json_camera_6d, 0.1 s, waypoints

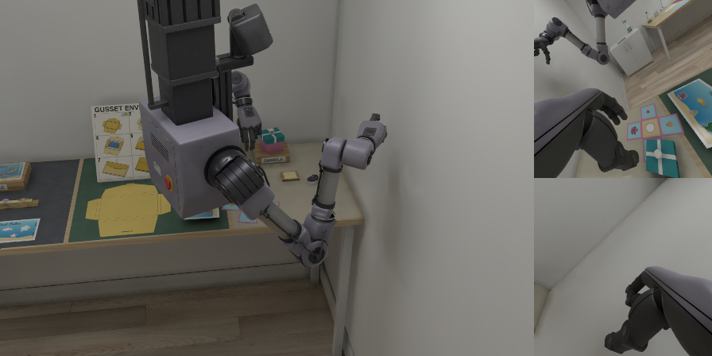R 314 -109 1905, 32 29 90, 19 -95 23, 63, tips 15 5 124, 22 42 64, 5 125 121, -11 38 58, -27 36 55. L -78 -128 2341, 1 87 50, -32 -47 82, 54, tips 15 -12 124, 24 -81 125, 5 -81 125, -11 -40 66, -27 -38 60. Base. Camera 2187, 0 -84 -55
{"right": {"position": [0.314, -0.109, 1.905], "rotation": [-0.928, -0.100, 0.358, 0.193, -0.953, 0.234], "gripper": 0.063, "thumb": [0.015, 0.005, 0.124], "index": [0.022, 0.042, 0.064], "middle": [0.005, 0.125, 0.121], "ring": [-0.011, 0.038, 0.058], "little": [-0.027, 0.036, 0.055]}, "left": {"position": [-0.078, -0.128, 2.341], "rotation": [-0.947, 0.172, -0.271, -0.321, -0.470, 0.822], "gripper": 0.054, "thumb": [0.015, -0.012, 0.124], "index": [0.024, -0.081, 0.125], "middle": [0.005, -0.081, 0.125], "ring": [-0.011, -0.040, 0.066], "little": [-0.027, -0.038, 0.060]}, "base": [0.000, 0.000, 0.000]}

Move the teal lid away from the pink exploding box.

{"right": {"position": [0.314, -0.075, 1.927], "rotation": [-0.928, -0.099, 0.358, 0.192, -0.953, 0.234], "gripper": 0.062, "thumb": [0.015, 0.005, 0.125], "index": [0.021, 0.041, 0.064], "middle": [0.005, 0.124, 0.121], "ring": [-0.011, 0.038, 0.059], "little": [-0.027, 0.036, 0.055]}, "left": {"position": [-0.078, -0.095, 2.363], "rotation": [-0.945, 0.179, -0.273, -0.326, -0.475, 0.818], "gripper": 0.054, "thumb": [0.015, -0.012, 0.124], "index": [0.024, -0.081, 0.125], "middle": [0.005, -0.081, 0.125], "ring": [-0.011, -0.040, 0.065], "little": [-0.027, -0.038, 0.060]}, "base": [0.000, 0.000, 0.000]}
